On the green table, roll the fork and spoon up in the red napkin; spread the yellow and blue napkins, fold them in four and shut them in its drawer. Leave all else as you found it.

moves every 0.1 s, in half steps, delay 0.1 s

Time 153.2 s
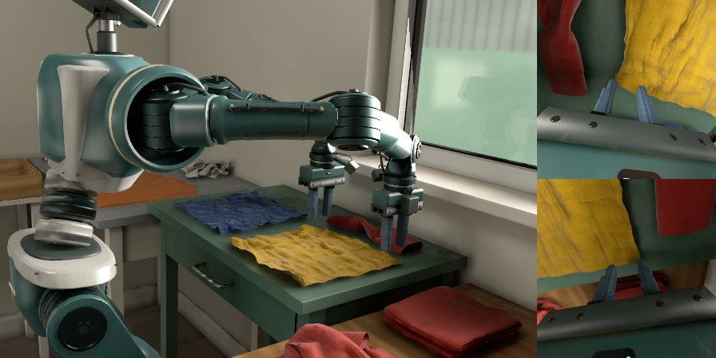C514 R571610539500600500583500556033e536533477 L536610584500600500417500444033e466539608

R501530503 L498528499
R499526502 L499526497
R499522502 L501522498
R499518502 L500520500
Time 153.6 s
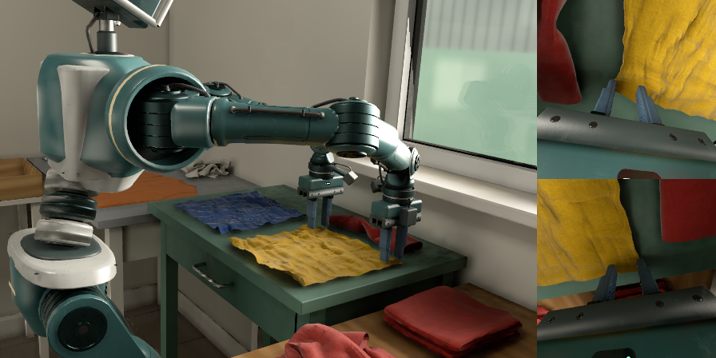C514 R571615540499600500583500556033e536536479 L536615584500600500417500444033e466542607

R500514500 L500518500
R500510500 L500514500
R501508498 L500512500
hold
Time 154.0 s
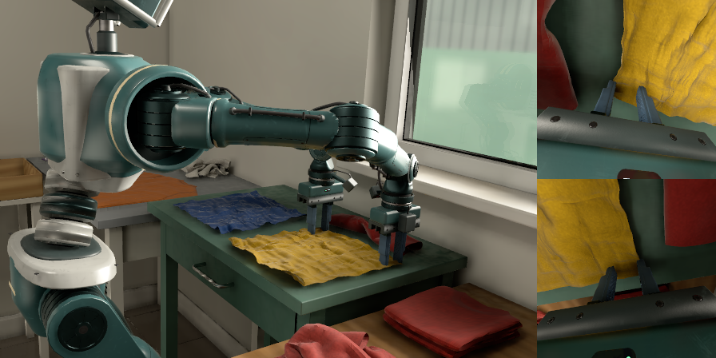C514 R571618540500600500583500556033e536537479 L536619584500600500417500444033e466544606

hold
hold
R498504499500500500494 L498504499500500500493
R497504497500500500490 L496504498500500500490
R495504496 L495504497
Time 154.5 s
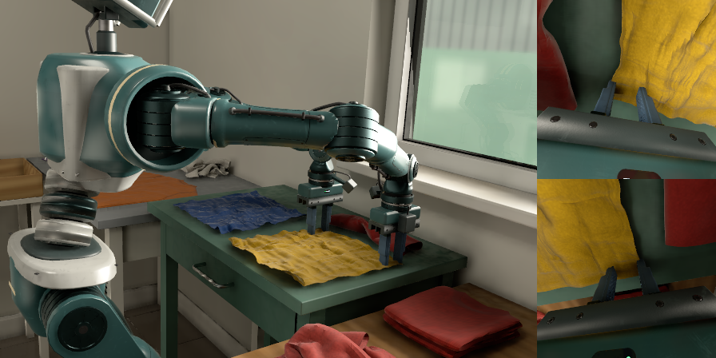C514 R571618540500600500583500556029e536537479 L535619584500600500417500444027e466544606

R497504497500500500493 L496504498500500500494
R495504496 L496504498
R495504496500500500496 L496504498500500500496
R495504496 L495504497
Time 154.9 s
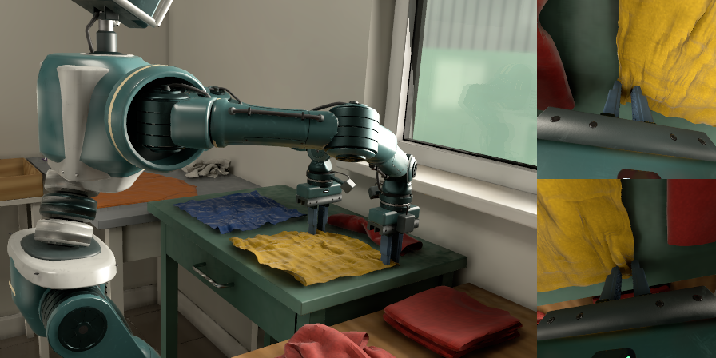C514 R570618539500600500583500556014e536537478 L535619583500600500417500444014e466544607

R495504496500500500496 L495504497500500500496
L495504496
R495504496499500502497 L496504498499500502497
R495504496 L495504497
